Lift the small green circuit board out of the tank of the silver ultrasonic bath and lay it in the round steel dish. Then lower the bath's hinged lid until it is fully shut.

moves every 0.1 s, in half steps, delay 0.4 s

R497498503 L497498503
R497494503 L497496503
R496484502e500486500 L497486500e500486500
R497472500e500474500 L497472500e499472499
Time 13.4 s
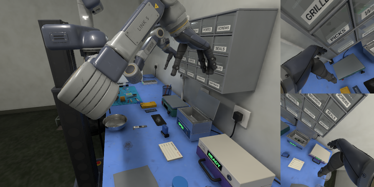C522 R541528366500600500598500520096t515488623i521606624m504606625r487607622l472604602e473525317 L554548485500600500402500480096t515512623i521394624m504394625r487393622l472396602e487547442

R497460500e501462501 L496458502e500462500
R497450503e504454501 L496450502e504454501
R497452503e504458501 L497454503e504456501
R497460503e503464500 L497460503e501462501
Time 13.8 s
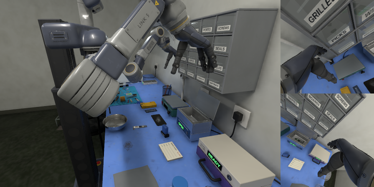C522 R541526366500600500598500520096t515488623i521606624m504606625r487607622l472604602e473524317 L554546485500600500402500480096t515512623i521394624m504394625r487393622l472396602e487546442

R497460503e500464500 L499462501e500462500
R496460502e500462500 L499460501e500462500
R497460500e500462500 L496460502e500462500
R499460501e501462501 L496460502e500462500
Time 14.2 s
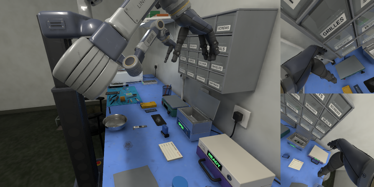C522 R541516366500600500598500520096t515488623i521606624m504606625r487607622l472604602e473514317 L554536485500600500402500480096t515512623i521394624m504394625r487393622l472396602e488536442

R497462503e501464501 L499462501e500464500
R497464503e500466500 L499464501e500464500
R496464502e500466500 L497466503e500466500
R496464502e500466500 L497466503e500466500
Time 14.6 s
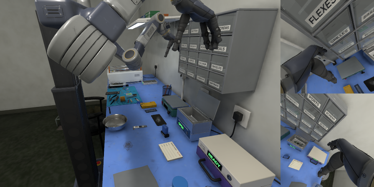C522 R541506366500600500598500520096t515488623i521606624m504606625r487607622l472604602e473504317 L554526485500600500402500480096t515512623i521394624m504394625r487393622l472396602e488526443

R496464502e501466501 L496464502e500466500
R497470503e500472500 L496470502e497470500
R497484503e497482500 L497484503e494482500
hold
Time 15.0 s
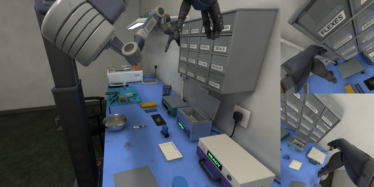C522 R541499366500600500598500520096t515488623i521606624m504606625r487607622l472604602e473498317 L554520485500600500402500480096t515512623i521394624m504394625r487393622l472396602e488520442

hold
hold
hold
hold
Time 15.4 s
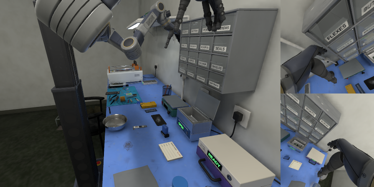C522 R541495366500600500598500520096t515488623i521606624m504606625r487607622l472604602e473491317 L554515485500600500402500480096t515512623i521394624m504394625r487393622l472396602e487513443

Rm500498500 L496498502
Ri498500500m500481499r500489501l500498501
Ri496500500m500456485r500458494l502476507
Ri495500500m502446462r502437467l506446496
Rm502461457r503452448l507440467
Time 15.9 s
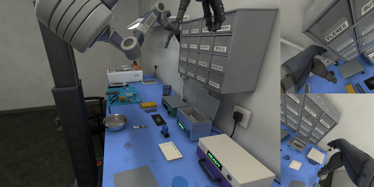C522 R541495366500600500598500520096t515488623i521606624m504606625r487607622l472604602e473492317 L554515485500600500402500480096t515512623i521394624m504394625r487393622l472396602e487513443

Ri498500500m502484471l504464455
Rl501491467
Rm500499494l500501488
Rt500501500i500499500m500500495r500500495l501501494
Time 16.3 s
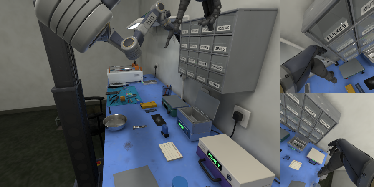C522 R541495366500600500598500520075t515488623i516605624m505551597r489548600l476560604e473491317 L554515485500600500402500480096t515512623i521394624m504394625r487393622l472396602e487513443

R499510507500502500500t500509501i500491501
R502528516500504500500t500514501i500488501
R506550525500508500500t500515501i500485501
R511570535500512500500t500513500i500486500
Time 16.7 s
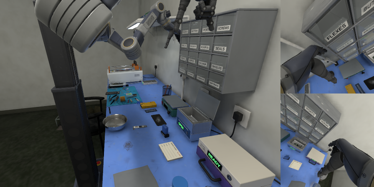C522 R541495366500600500598500520071t515488623i515605624m506543576r490540570l478538563e473491317 L554515485500600500402500480096t515512623i521394624m504394625r487393622l472396602e487513443

R513582539501514499500t500513500i500487500e510536507
R513588542503514500500t500513500i500488500e512538508
R513590542501514501500t500512500i500488500e522538512
R514590543500516500500t500510500i500488500e524540512
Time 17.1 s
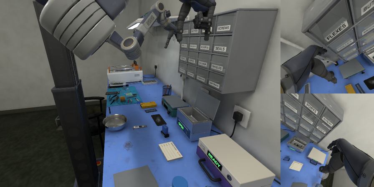C522 R542503370499600500599501515048t515503624i515589625m506543574r490540566l479539560e473495317 L554515485500600500402500480096t515512623i521394624m504394625r487393622l472396602e487513443

R514590543501516499500t500509500i500495500e525542518
R513590545501514499500t500502500i500496500e526546522
R511592544500514500500t500503500e529546525
R513590542500516500500t500503499i500495499e531546526
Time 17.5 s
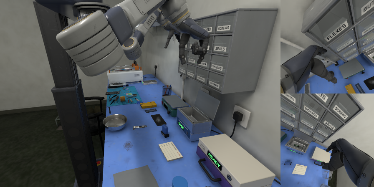C522 R546524378499600502600501504024t515519624i515573625m506543574r490540566l479539559e477503319 L554515485500600500402500480096t515512623i521394624m504394625r487393622l472396602e487513443

R515590542501516499500t501512497i501487497m500500498r500501498l500500498e529546530
R514590543501514499500t500504499i500497499m500501500r500501500l500501500e528548535
R513590542500514500500t501508498i501494498m500500498r500501498l500501499e527550539
R514590541501516501500t499494502i499508502m500500502r500500501l500500501e524550542
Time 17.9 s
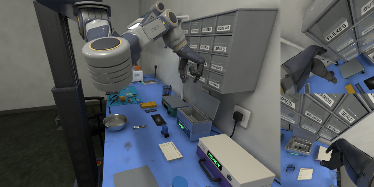C522 R550545388498600503600502492016t515525624i516568625m506543574r490540566l479539559e483513323 L554515485500600500402500480096t515512623i521394624m504394625r487393622l472396602e487513442

R517584543503516500500i499507502e527544544
R521576545501514499500
R528566543500512500500
R531556543500512500500
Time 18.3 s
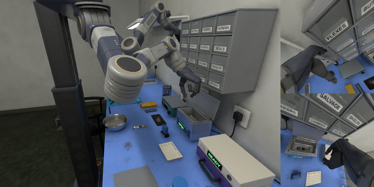C522 R553565397498600504598502481003t516533622i516560623m506544572r490541565l479540558e489524331 L554515485500600500402500480096t515512623i521394624m504394625r487393622l472396602e487513442

R534546543501512499500
R537538540501510499500
R531532534501508499500e534506543
R525526529501508499500
